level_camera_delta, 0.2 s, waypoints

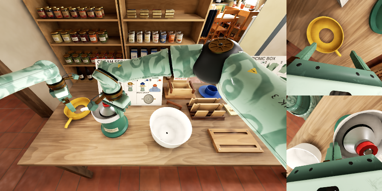R -104 407 277, 4 100 -2, -87 4 49, 2. L -404 458 389, 0 100 0, 56 0 -83, 110. Base. Head 0 46. Camera 580, 0 72 70, 100 0 0

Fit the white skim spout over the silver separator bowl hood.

R501505499502500503498 L500500500500500500501 B500500500
